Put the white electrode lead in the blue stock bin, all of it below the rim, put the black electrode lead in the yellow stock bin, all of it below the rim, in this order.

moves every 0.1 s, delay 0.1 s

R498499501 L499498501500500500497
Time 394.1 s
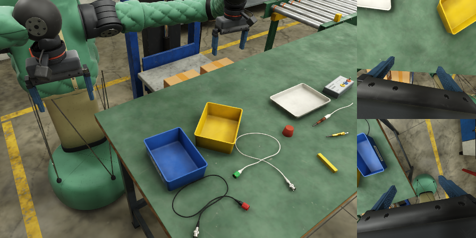C542 R429609383500600500409499460110e306569357 L547623481500600500409500460110e541622594

L500499496500498500500
L501501488500496500493
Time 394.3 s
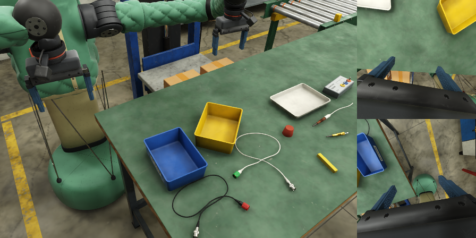C542 R429609383499600500409499460110e306569357 L547623481500600500409500459107e541623594

L504504476500491500500
L506506465500487500492
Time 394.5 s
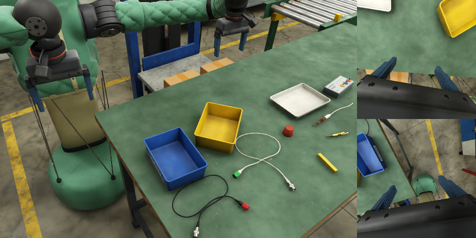C542 R429609383499600500409499460110e306569357 L548624478500600500410500456100e542621593

L509508456500484500500
L510510451500482499492
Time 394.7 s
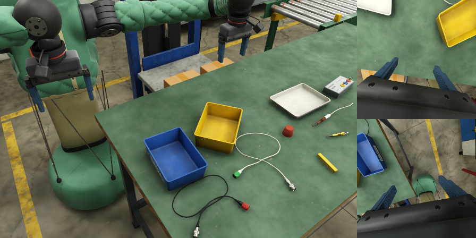C542 R429609383499600500409499460110e306569357 L550626470499600501415500447092e544617588

L511510448499481499500
L511510446499480499491
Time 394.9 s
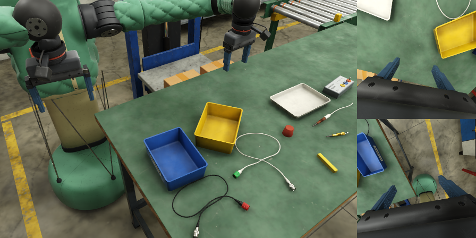C542 R429609383499600500409499459110e306569357 L552628459500600501423500436084e547610582

L511510446499480500500e510459454
L511510448499481500492e507458453
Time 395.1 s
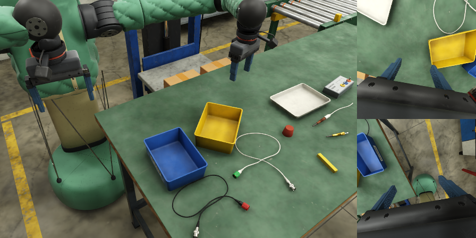C542 R429609383499600500409499459110e306569357 L555631448500600501433500426075e549603574

L512510446499480499500e506461448
L511510447499480499492e504466446
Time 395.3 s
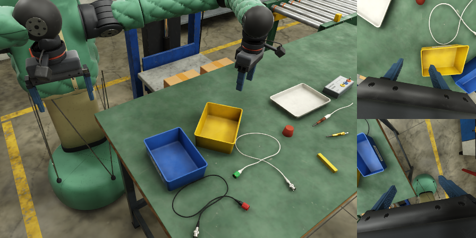C542 R429609383499600500409499460110e306569357 L558633437499600501443500418067e551594565

R499498500 L510510447499480499500e501464442
L511510446499480499491e497461441
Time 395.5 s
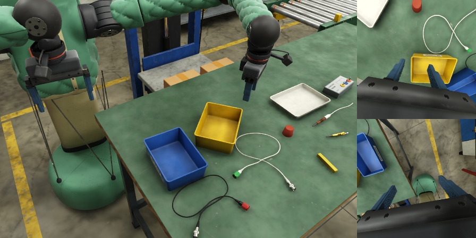C542 R429609383499600500409499460110e306569357 L560636426499600501456500410059e552588555

L512509447499481499500e496469439
L512510446499480500493e494475435
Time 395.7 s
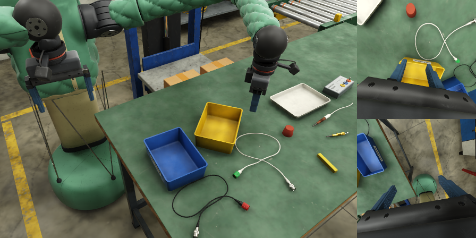C542 R429609382499600500409499460110e306569357 L563639415500600501469501405050e551580545

L511512448499481500500e491477435
L510515450499482499497e487475433
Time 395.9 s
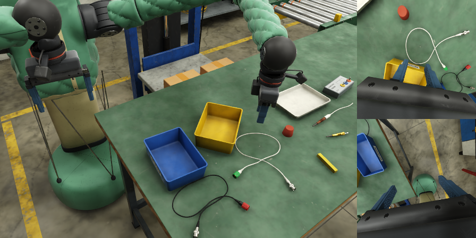C542 R429609382499600500409499460110e306569357 L565641404499600501482501402043e550575533

L508521459499485499500e489486442
L505528472499489499500e492496454
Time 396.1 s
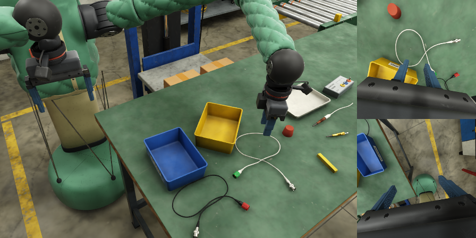C542 R429609382499600500409499460110e306569357 L568645394500600501494501400040e548569521

L503530487499494500500e494500467
R499498502 L501522495e495499477
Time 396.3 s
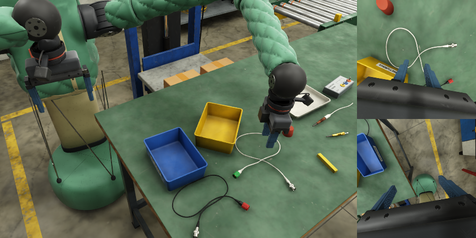C542 R429609382499600500409499460110e306569357 L569652389500600501501501400040e546568513

L499512500
hold
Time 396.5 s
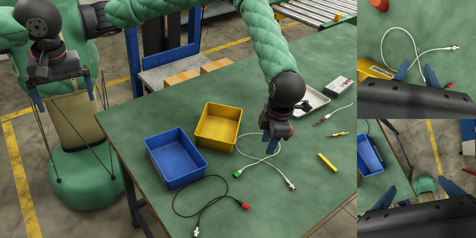C542 R429609383499600500409499460110e306569357 L569656389499600500502500400040e545567510

L498499501500500499500
hold
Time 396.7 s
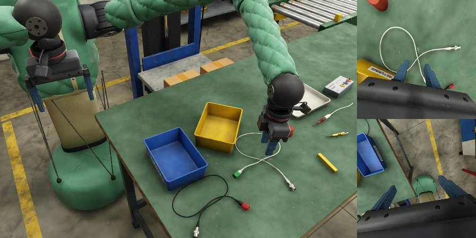C542 R429609383499600500409499460110e306569357 L569657389500600500502500400040e545567510

hold
L498503500
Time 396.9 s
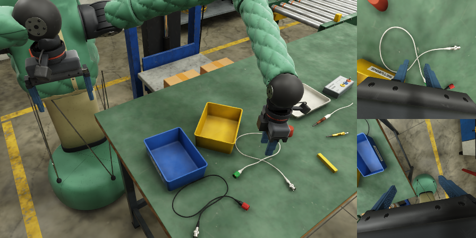C542 R429609383499600500409499460110e306569357 L569657389500600500502500400040e545567510

L498511499
L497520498
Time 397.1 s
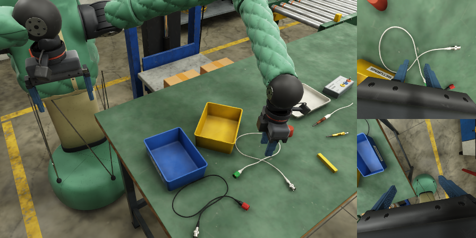C542 R429609383499600500409499460110e306569357 L569658388500600500502500400040e545567509

L497526497
L497525498
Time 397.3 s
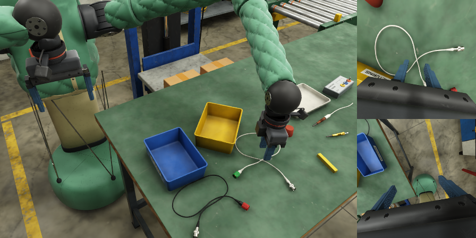C542 R429609383499600500409499459110e306569357 L568663388500600500502500400040e545568508

L498519500e499508483
L499510501e497502484
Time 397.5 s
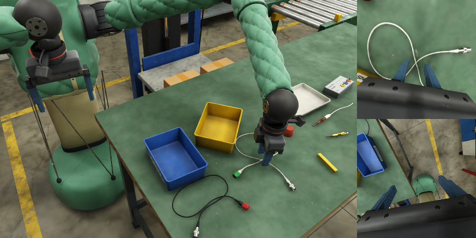C542 R429609383499600500409499459110e306569357 L568669387500600500502500400040e545570506

L499504501e495497484
L499501501
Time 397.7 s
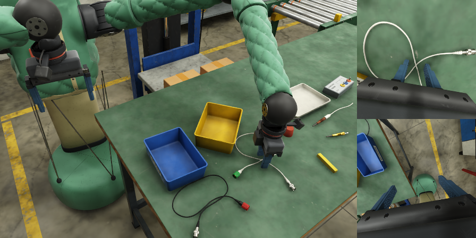C542 R429609383499600500409499459110e306569357 L568671387500600500502500400040e545569505

hold
hold
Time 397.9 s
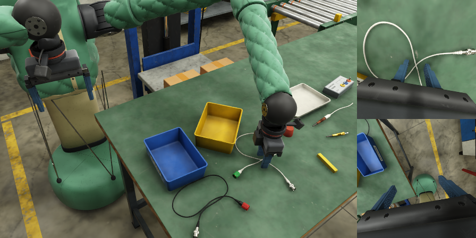C542 R429608383500600500409499460110e306569357 L568671387500600500502500400040e544568504

L499501501500500500460
hold
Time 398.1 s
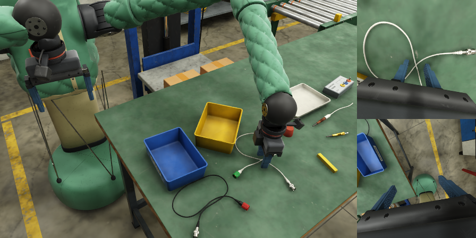C542 R429609383499600500409499460110e307569357 L568671387500600500502500400040e544568504

hold
hold
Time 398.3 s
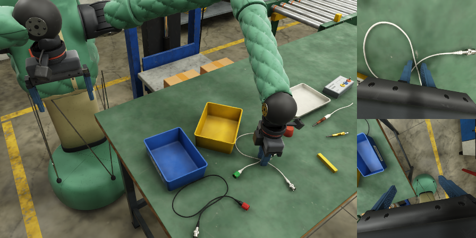C542 R429609383499600500409499460110e307569357 L568671387500600500502500400012e544568504

hold
hold
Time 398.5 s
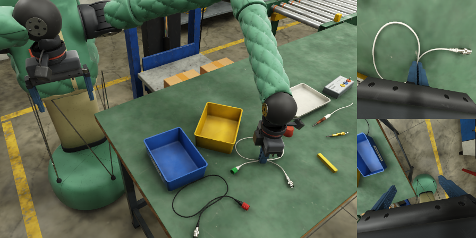C542 R429609383499600500409499460110e307569357 L568671387500600500502500400002e544568504

hold
hold
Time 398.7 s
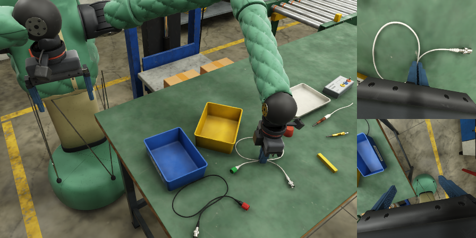C542 R429609383499600500409499460110e307569357 L568671387500600500502500400002e544568504

hold
L498496501
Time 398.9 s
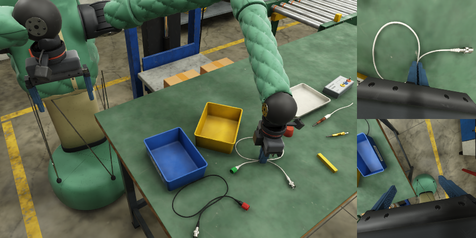C542 R429609383499600500409499460110e307569357 L568671387500600500502500400002e544568504

L498491501
L499481500
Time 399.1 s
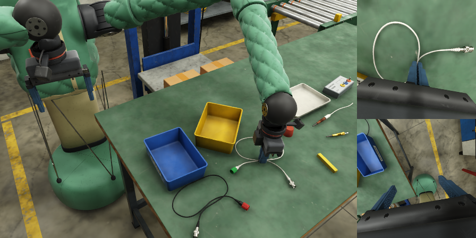C542 R429609383499600500409499460110e307569357 L568670387500600500502500400002e544568504

L499471500
L498462501499502500500
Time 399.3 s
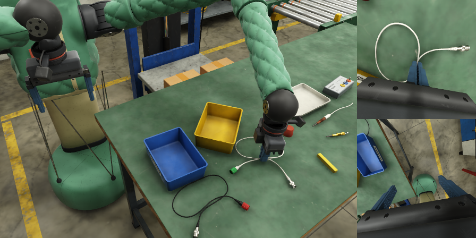C542 R430609382499600500409499460110e306569357 L568667387500600500502500400002e544567505

L498458501498504500500
L499455500498506500500
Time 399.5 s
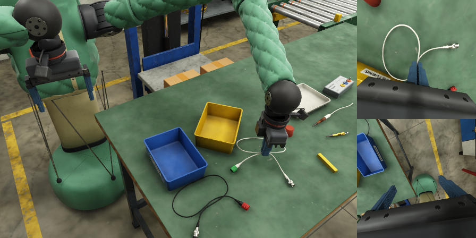C542 R429609383499600500409499459110e306569357 L568659387500600499500499400002e544564506

L499453500498507500500
L498453499496510500500
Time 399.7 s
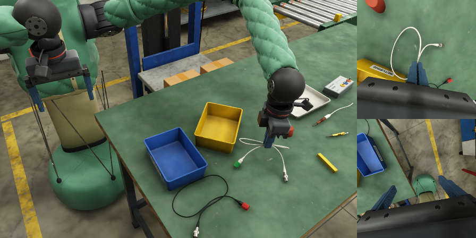C542 R429608383499600500409499460110e306569357 L568650387500600497495497400002e543562509

L495454499495512500500
L491456500495514501500
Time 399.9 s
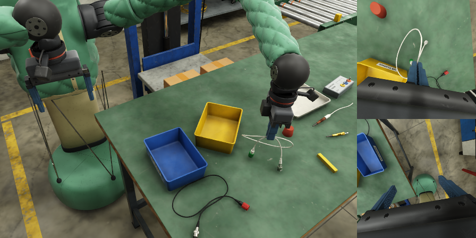C542 R429609383499600500409499460110e306569357 L568641387499600494488494401002e543559512

L486459499495515501500
L478466498494516502500
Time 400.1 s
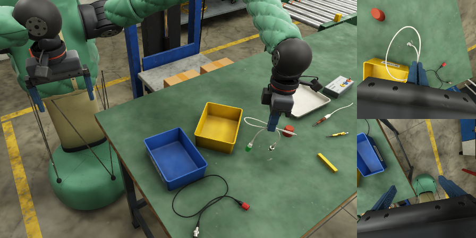C542 R429609383499600500409499460110e306569357 L566632387498600491478491403002e543558515

L469472498494517502500
L460481499494517503500
